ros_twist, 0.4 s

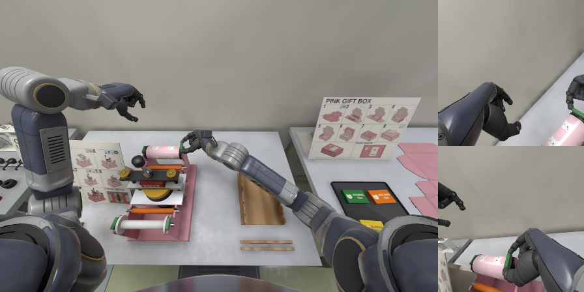R 465 144 961, 0 88 -48, 100 0 0, 18, tips 11 21 124, 15 64 125, 7 44 66, -10 42 58, -22 41 53. L 500 271 1097, 25 -7 -97, -93 25 -26, 25, tips 15 -19 124, 15 -75 126, 6 -43 74, -10 -40 66, -21 -39 59. Base. Head 0 52. Camera 108 1 1413, 61 0 -79, 0 -100 0

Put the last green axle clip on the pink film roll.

right_twist: {linear: {x: 0.001, y: -0.004, z: -0.022}, angular: {x: 0.00, y: 0.02, z: 0.00}}
right_gripper: {position: 0.003}
right_thumb: {thumb_x: 0.000, thumb_y: 0.000, thumb_z: 0.000}
right_index: {index_x: 0.000, index_y: 0.000, index_z: 0.000}
right_middle: {middle_x: 0.000, middle_y: 0.000, middle_z: 0.000}
right_ring: {ring_x: 0.000, ring_y: 0.000, ring_z: 0.000}
right_little: {little_x: 0.000, little_y: 0.000, little_z: 0.000}
left_twist: {linear: {x: 0.000, y: 0.000, z: 0.000}, angular: {x: 0.00, y: 0.00, z: 0.00}}
left_gripper: {position: 0.025}
left_thumb: {thumb_x: 0.000, thumb_y: 0.000, thumb_z: 0.000}
left_index: {index_x: 0.000, index_y: 0.000, index_z: 0.000}
left_middle: {middle_x: 0.000, middle_y: 0.000, middle_z: 0.000}
left_ring: {ring_x: 0.000, ring_y: 0.000, ring_z: 0.000}
left_little: {little_x: 0.000, little_y: 0.000, little_z: 0.000}
cmd_vel: {linear: {x: 0.000, y: 0.000}, angular: {z: 0.000}}
head: {pan: 0.00, tilt: 0.00}
